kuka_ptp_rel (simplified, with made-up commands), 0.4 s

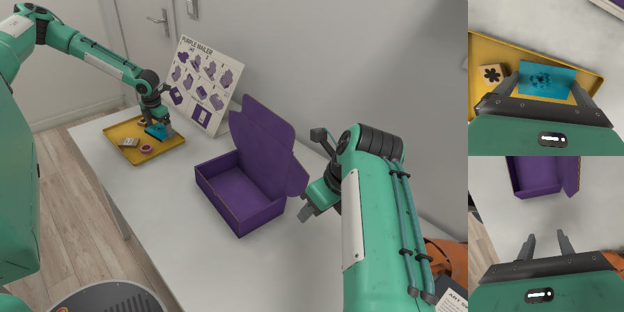R joints 88 48 -86 94 100 -82 -50, 620 -225 200, -3 27 -96, 99 10 0, 46. L joints 95 77 -123 112 75 -61 63, 469 455 20, 7 3 -100, 39 -92 0, 107. Torso joints 641. Base. Camera 294 -460 660, 37 66 -65, 88 -47 2

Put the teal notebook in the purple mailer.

L: PTP_REL {A1 3.91, A2 2.93, A3 3.75, A4 2.94, A5 3.12, A6 -7.06, A7 -1.88}
L: GRIP(105.8)
